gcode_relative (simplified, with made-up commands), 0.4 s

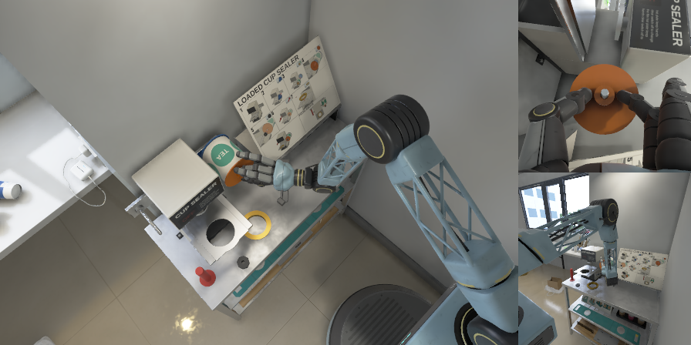R 850 116 191, 75 66 -8, 1 10 99, 42, tips 0 -34 175, 30 108 170, 0 31 177, -30 102 173. Base. Camera 361 377 1281, 38 -25 -89, -65 -75 -7

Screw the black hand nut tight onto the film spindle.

G91 G1 X-34.7 Y-19.6 Z1.8 A2.5 B2.8 C-3.0 S66.2
M100 (thumb) 0.0 -2.1 0.1
M100 (index) 0.0 3.7 -3.4
M100 (middle) 0.0 2.1 0.1
M100 (ring) 0.0 12.9 -10.0
